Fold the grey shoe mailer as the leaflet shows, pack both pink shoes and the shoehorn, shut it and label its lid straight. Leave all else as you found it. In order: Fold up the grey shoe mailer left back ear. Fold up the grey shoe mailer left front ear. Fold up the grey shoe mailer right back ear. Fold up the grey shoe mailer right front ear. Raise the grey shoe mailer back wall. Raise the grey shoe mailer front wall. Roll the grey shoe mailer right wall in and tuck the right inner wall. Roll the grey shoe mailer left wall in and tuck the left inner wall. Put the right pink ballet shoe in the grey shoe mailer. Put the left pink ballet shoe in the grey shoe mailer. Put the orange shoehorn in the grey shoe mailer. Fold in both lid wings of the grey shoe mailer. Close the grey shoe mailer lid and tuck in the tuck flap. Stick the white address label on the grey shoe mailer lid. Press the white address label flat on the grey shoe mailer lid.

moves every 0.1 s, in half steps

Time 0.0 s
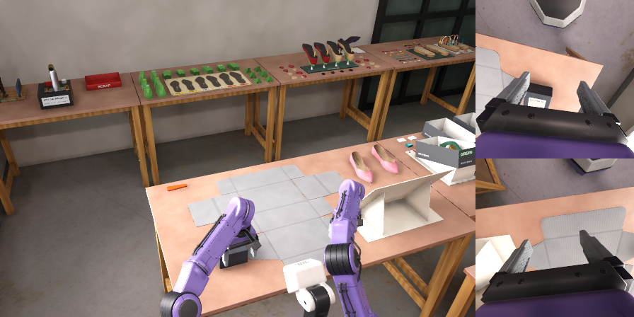C534 R604783530500600500408500461094e577730450 L501762478500600500408500461094e460735410

hold
R500498500 L500498500
R500492500e500492500 L500492500e500492500
R500484500e500484500 L500484500e500484500
R500474500e500472500 L500474500e500472500
R500464500e500464500 L500464500e500464500
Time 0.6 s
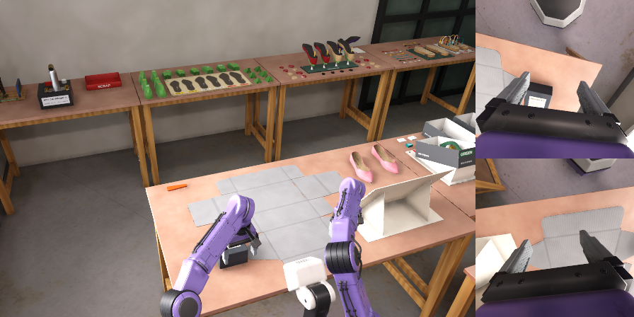C534 R604780530500600500408500461094e577728450 L500759479500600500408500461094e460733410

R500454500e500454500 L500454500e500454500
R500446500e500448500 L500446500e500448500
R500436500e502444499 L500438500e504442499
R500432500e503442498 L500432500e503442501
R500432500e503440498 L500432500e503442501
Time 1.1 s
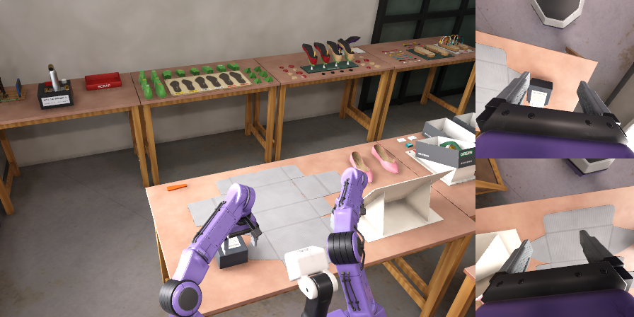C534 R604768530500600500408500461094e577718450 L500748479500600500408500461094e461723410

R500436500e502440499 L500434500e500440500
R499438498e502440499 L499436498e500440500
R499440498e500440500 L499440498e499440498
R500440500e500440500 L500440500e499440498
R500440500e500440500 L500440500e500440500
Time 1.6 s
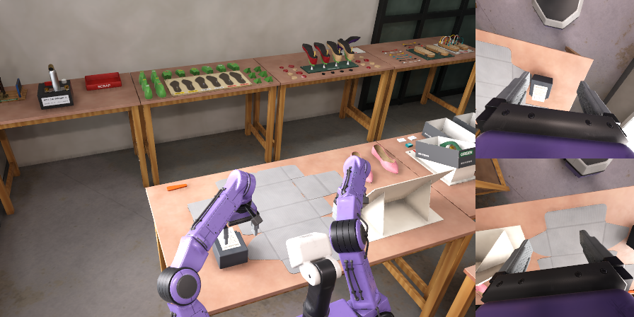C534 R603756530500600500408500461094e577705450 L500735478500600500408500461094e461711410

R500440500e500440500 L500440500e500440500
R500440500e500440500 L500438500e500440500
R500438500e500440500 L500438500e500440500
R500436500e500440500 L500438500e500440500
R500436500e502440499 L500438500e500440500
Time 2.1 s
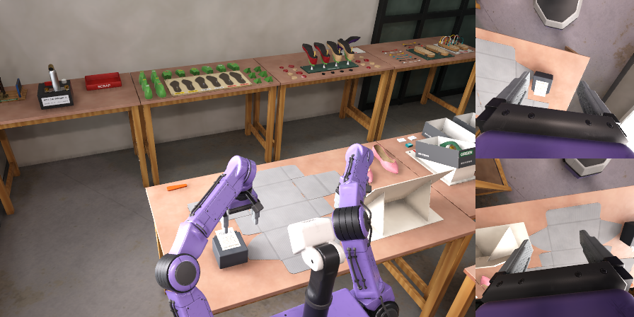C534 R604743530500600500408500461094e577693450 L500723479500600500408500461094e461698411

R500440500e500440500 L500440500e502438499
R500440500e500440500 L500440500e502440499
R500440500e500440500 L500440500e502440499
R500440500e502440499 L500438500e500440500
R500438500e502440499 L500438500e500440500
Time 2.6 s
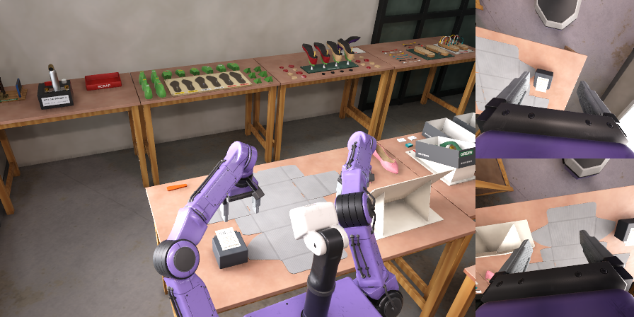C534 R604732530500600500408500461094e577681450 L500712479500600500408500461094e461686410

R500440500e500440500 L500438500e500440500
R501438497e500440500 L500436500e500440500
R499440498e499440498 L500438500e499440498
R500438500e500440500 L499438498e499440498
R500438500e500440500 L499440498e501440497
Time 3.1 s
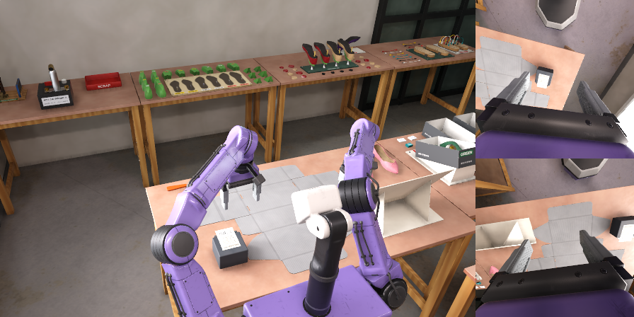C534 R603719530500600500408500461094e577668450 L500698479500600500408500461094e461674411

R500440500e500440500 L500440500e502440499
R500440500e500440500 L500440500e502440499
R500440500e502440499 L502440499e502440499
R500440500e500442500 L500440500e500442500
R500442500e500442500 L500442500e502440499
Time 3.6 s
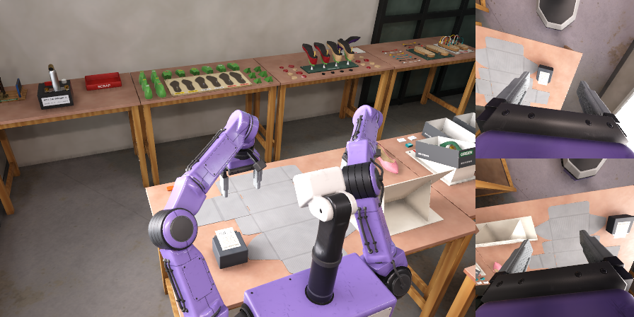C534 R604707530500600500408500461094e577656450 L501686478500600500408500461094e461661410

R500448500e497442499 L500448500e497442499
R500456500e496446501 L500456500e494446499
R500464500e497456499 L500464500e496458501
R500474500e497470499 L500474500e497470499
R500484500
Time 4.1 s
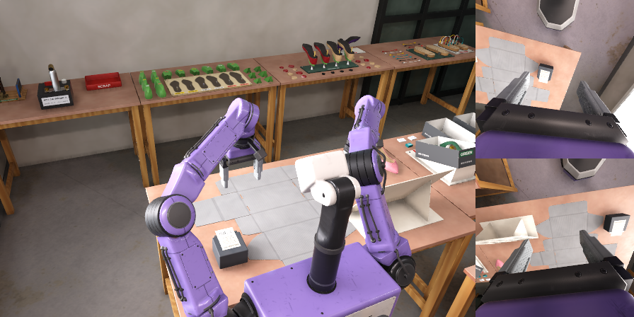C534 R604699530500600500408500461094e577646450 L501678478500600500408500461094e460651410

L500492500
hold
hold
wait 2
B500500504
B501500510
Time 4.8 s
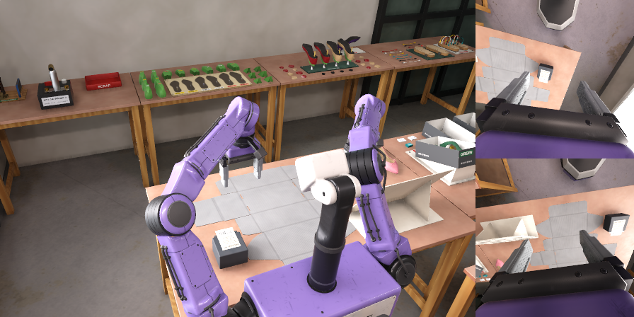C534 R603699530500600500408500461094e577645450 L500678478500600500408500461094e460651410

B502500518
B502500524
R496498501 L496500501 B502500530
B503500536
L498498497 B504500542
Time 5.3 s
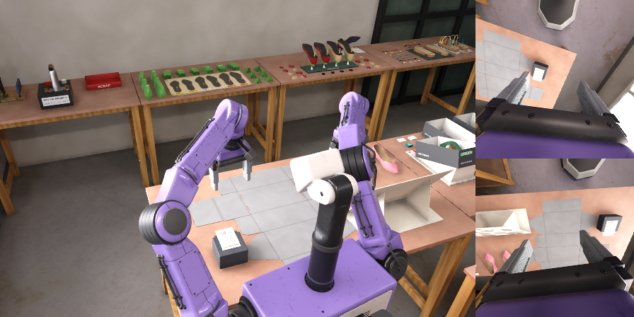C534 R592699534500600500411500454094e570645453 L493678475500600500411500454094e458651403

R497500499 B505500548
B505500553
B505500558
B505500563
B506500568
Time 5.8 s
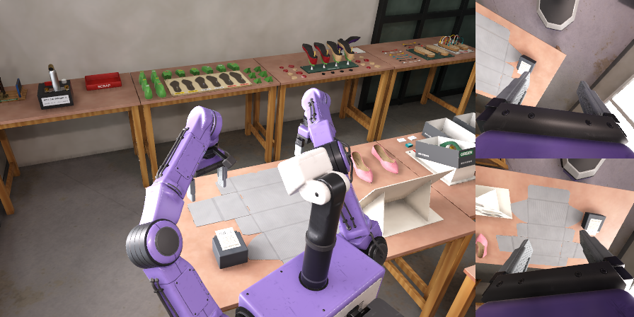C534 R558699542500600500423500436094e556645458 L474678463500600500423500437094e455651386

R499498498 B507500572
L499500498 B507500576
B507501580
B507501583
B508501585
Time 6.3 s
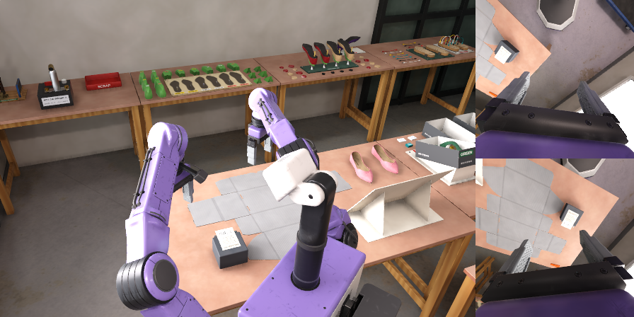C534 R514699541500600500443500418094e534645459 L454678442500600500443500418094e457651363

R501498497 B508501586
B508501588
B508501589
B508501590
B508501590
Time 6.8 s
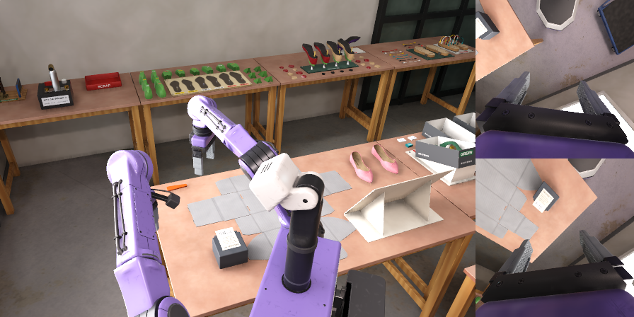C534 R465699524500600500472500404094e510645453 L440678412500600500471500404094e467651337

B508501590
B508501589
B508501588
B507501585
B507501583
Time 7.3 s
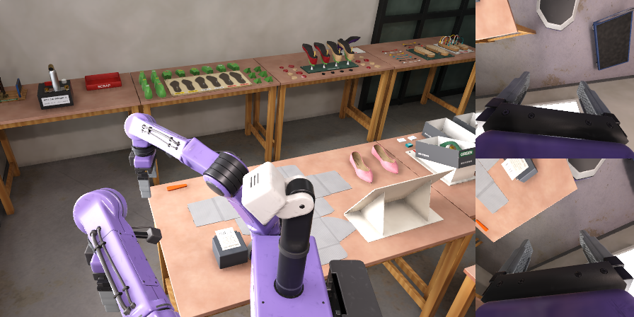C534 R424699493500600500503500400094e489645440 L435678379500600500503500400094e484651316

B507501580
B507501578
B507501574
B506501570
B506501565
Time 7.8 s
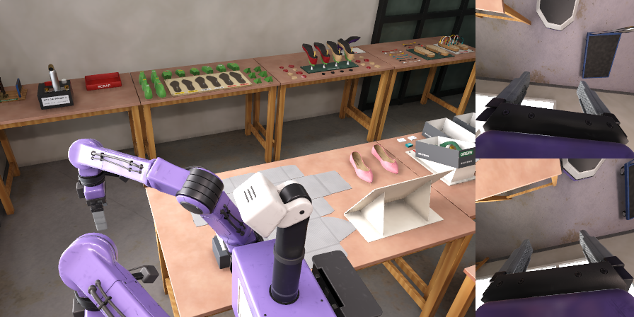C534 R398699457500600500530500405094e475645424 L440678350500600500530500405094e504651304

B505501560
B505501555
R501500502 B504501550
B504501545
B503501539
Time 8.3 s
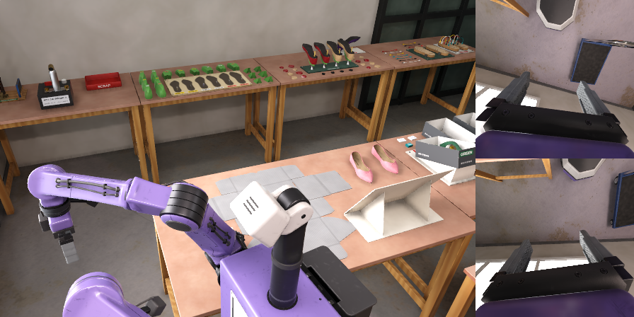C534 R386699428500600500548500412094e468645410 L448678331500600500548500412094e520651298

R502500503 B503501533
L499500503 B502501527
B502501520
R499500503 B501501513
R499500503 B500501507
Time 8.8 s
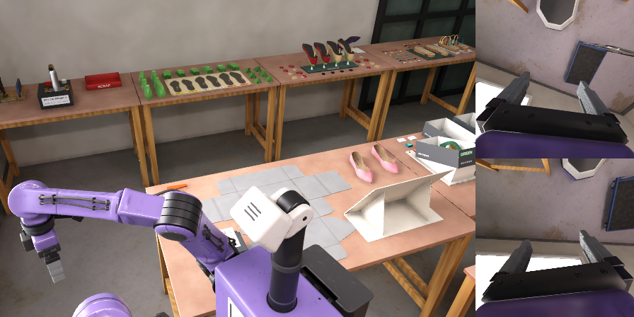C534 R382698414500600500556500417094e466645404 L452678323500600500556500417094e527651297

R499500503 B501501501
B505501494
B511500486
B517500477
R494502499 L492502498 B523500469
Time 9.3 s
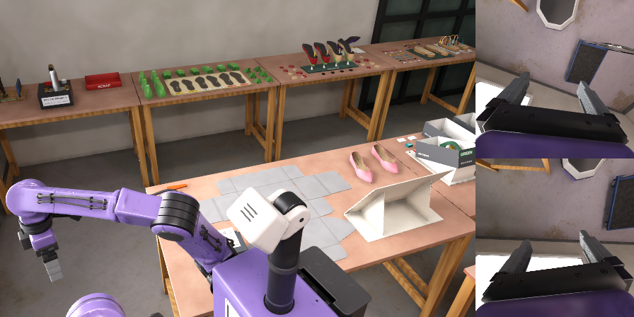C534 R380698416500600500554500416094e463645403 L448677323499600500554500416094e522651295

B528499461
R497502502 B534499453
B539498447
B544498441
R497502502 B548497435
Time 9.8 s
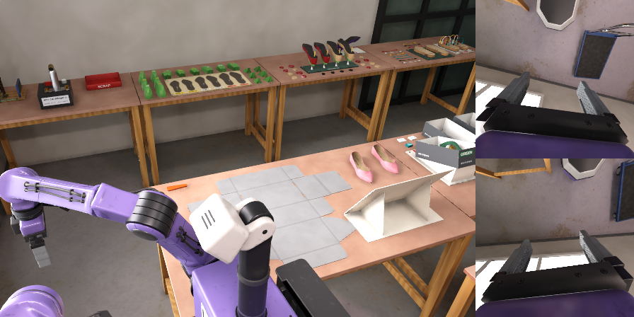C534 R370698429500600500541500409094e450645404 L423678327500600500541500409094e492651288

L497500502 B552496431
B557495426
B561495423
B564494421
L497502502 B566494419
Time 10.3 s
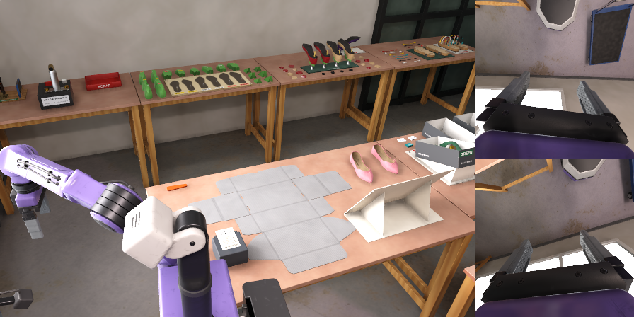C534 R358698455500600500517500401094e429645411 L384677343500600500517500401094e441650288

R499500503 B569493417
Le493504497 B571493416
B573493414
B574493415
B575493413
